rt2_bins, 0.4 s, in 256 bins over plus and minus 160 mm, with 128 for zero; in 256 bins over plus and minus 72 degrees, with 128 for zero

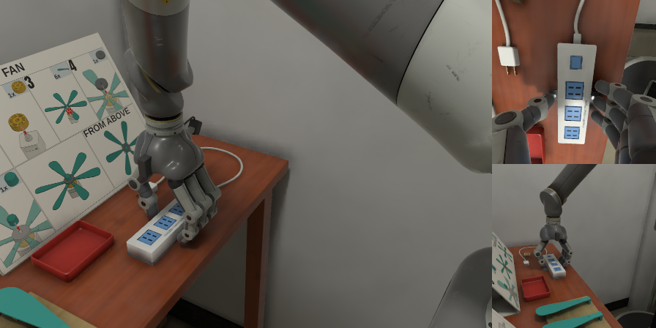R 623 -120 33, 0 0 -100, -99 -15 0, 67, tips 0 -46 176, 30 44 178, 0 44 178, -30 44 178. Camera 151 319 547, 49 -69 -54, -81 -59 2

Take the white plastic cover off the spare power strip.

0 128 128 128 128 128 128 164 128 134 128 128 122 128 128 122 128 128 122 128
